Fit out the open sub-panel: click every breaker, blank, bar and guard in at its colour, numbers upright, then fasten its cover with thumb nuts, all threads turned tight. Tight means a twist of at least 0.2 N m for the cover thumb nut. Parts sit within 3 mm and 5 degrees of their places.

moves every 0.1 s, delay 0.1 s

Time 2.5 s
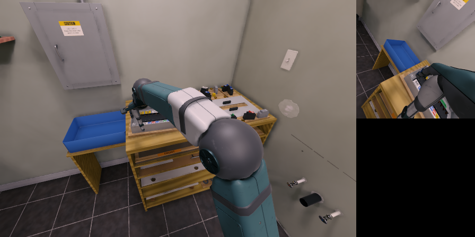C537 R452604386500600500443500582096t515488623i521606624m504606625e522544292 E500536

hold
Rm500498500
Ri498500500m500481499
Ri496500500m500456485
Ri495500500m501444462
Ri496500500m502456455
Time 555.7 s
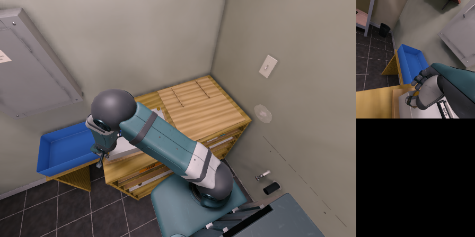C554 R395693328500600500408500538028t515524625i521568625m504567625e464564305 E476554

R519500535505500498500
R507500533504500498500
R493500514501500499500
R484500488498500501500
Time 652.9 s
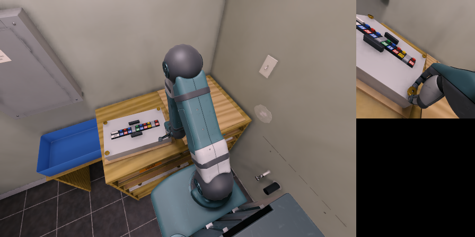C554 R484693363488599497474500597008t510530624i515563625m507545563e503553333 E476554

R503500500498507504500
R503500500499508505500t513521493i502481493
R503500500499508505500
R504500500499507505500
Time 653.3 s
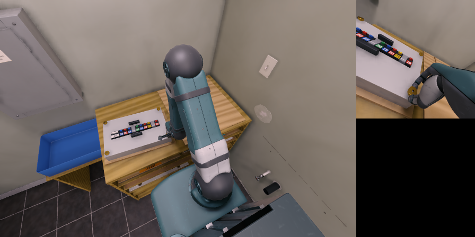C554 R484693363482598497483500598008t510531624i516563625m507545563e503554333 E476554

R504500500500507505500
R504500500500507505500t515521493i503481493
R504500500499505503500
hold
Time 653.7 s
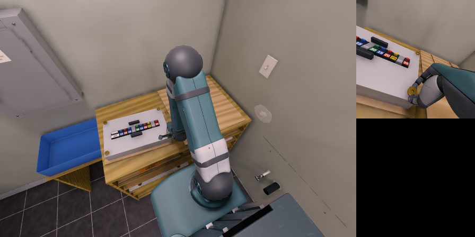C554 R484693362474597498493500600008t511531624i515564625m507545563e503555335 E476554

hold
hold
Rt509515495i502486495
Rt503505499i501495499
Rt500499500i500501500
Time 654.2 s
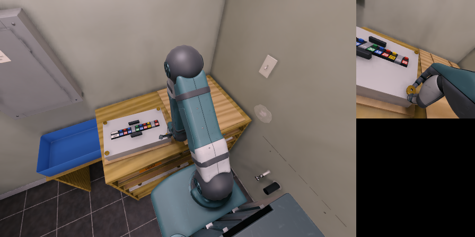C554 R485693362474597498494500600008t514531624i515564625m507545563e503555335 E476554

Rt500497500i500503500
Rt501495500i500505500
Rt502492500i500506500m500499505
Rt502493500m500498507
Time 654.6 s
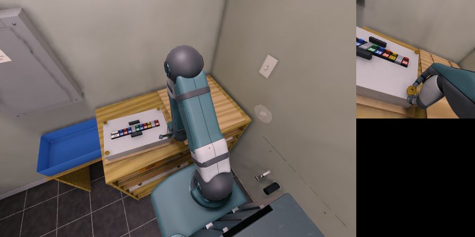C554 R485693363474597498494500600013t513528624i515567625m507545563e504555335 E476554

Rt502496500i500502500m499498508
Rt501499500m499500506
Rm499501505
Rm500500502
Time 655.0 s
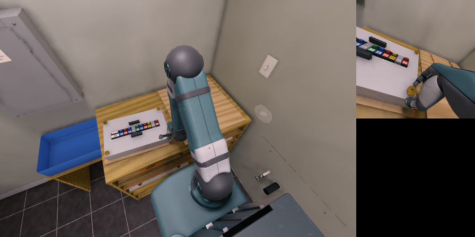C554 R485693363474597498494500600020t515522624i515571625m506542571e504555335 E476554

Rm500501502
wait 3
R500501500
R500501501
hold
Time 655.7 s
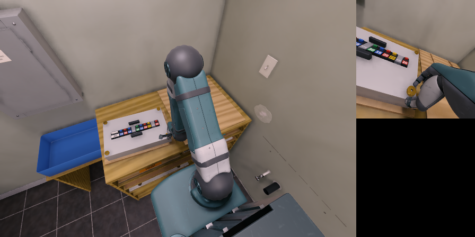C554 R485693363474597498494500600020t515522624i515571625m506544574e504555335 E476554

hold
Ri500499500
hold
R499500500500498499500
R498500500501495497500
R497499500502489492500
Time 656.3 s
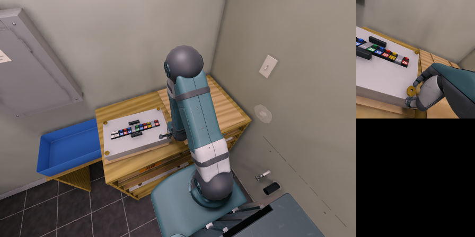C554 R485693363475597498493500600020t515522624i515571625m506544574e504555335 E476554

R496499500502483488500
R496500500503478485500
R496500499505475484500
R497500498507475484500
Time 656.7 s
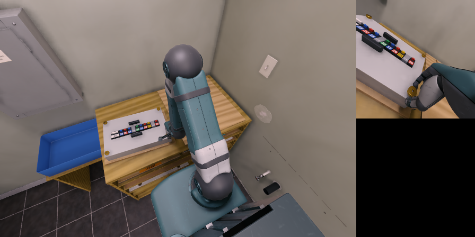C554 R484693363488599497475500597020t515522624i515571625m506544574e503553333 E476554

R497500498508475485500
R497500498509475486500
R497500497511476487500
R498501497510480489500
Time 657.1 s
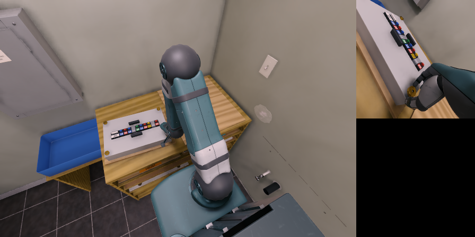C554 R483693363512599510438500578020t515522624i515571625m506544574e501553331 E476554

R499501498507486492500
R500500499504492496500t500504500i500495500
hold
Rt500504500i500495500
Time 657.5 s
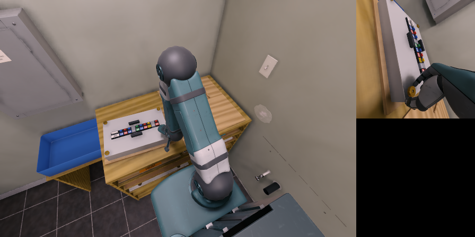C554 R483693363520595524423500563020t515522624i515571625m506544574e499554331 E476554

R500500500500500500500t500503500i500495500
Rt500503500i500495500
Rt500503500i500497500
Rt500503499i500495498
R500501500t501512497i502486496m500500498
Rt502520494i504478492m500500497
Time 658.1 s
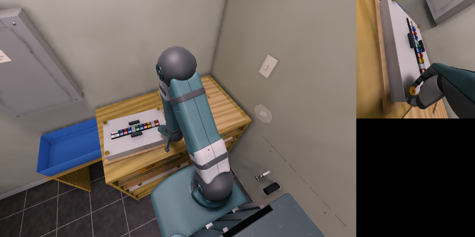C554 R483693363520595525422500562012t515527624i515565626m506544574e499554331 E476554

Rt502522493i504477492
R500500500499502501500t502523493m500500497
R500500500497504502500m500500497
R500500500496506503500m500500497
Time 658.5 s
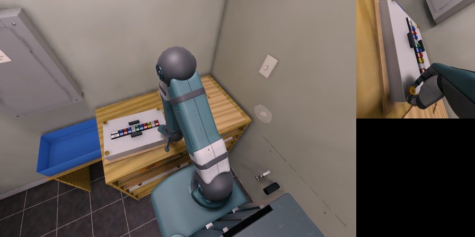C554 R483693363520595525422500563010t515528624i516563625m506544571e499554331 E476554

R500500501496506503500m500500497
R500500501497506504500
R501500501497507504500t502519494i503481493m500500497
R501500501496507504500t502517495i503484494m500500497
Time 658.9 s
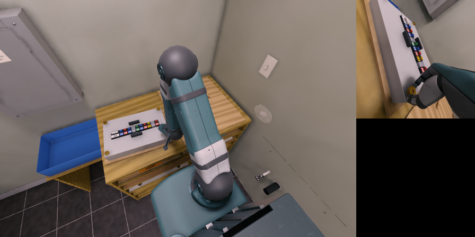C554 R483693363518597518427500569010t515529624i515563625m506544568e500553331 E476554

R501500501496506503500t502510497i502490497
R501500501497506503500m500500497
R501500501497507504500m500501498
R501500500497507504500i501491497m500501498
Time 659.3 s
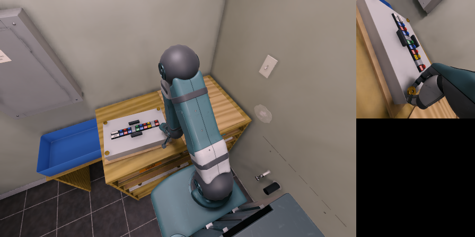C554 R483693363514598511435500576010t514528624i516563625m506544564e501553331 E476554

R501500500497507504500t504512497i501490497
R502500501497507504500t504514496i501487496
R502500501498507504500t505516496i502485495
R502500501498506503500t505518495i502483494
